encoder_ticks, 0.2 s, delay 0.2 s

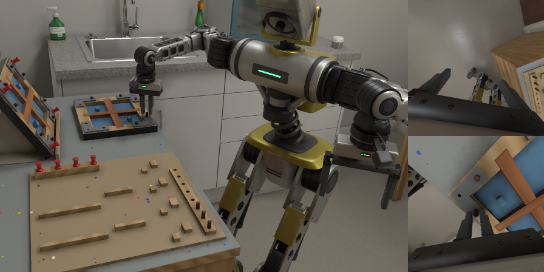R joints 97 133 -106 130 -102 88 -36, 139 -489 57, -5 -3 -100, 56 -83 0, 17. L joints 109 85 -91 120 -80 105 -119, 330 370 204, 0 0 -100, 42 -91 0, 110. Torso joints 368. Base. Camera 1069 597 671, -68 -58 -45, -67 74 6
3150,3561,847,3526,885,3046,1640,17,3283,3015,1017,3409,1143,3239,695,110,368,0,0,2048

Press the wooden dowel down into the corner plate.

3162,3590,876,3526,918,3048,1607,17,3282,3016,1015,3410,1142,3237,694,110,370,0,0,2048
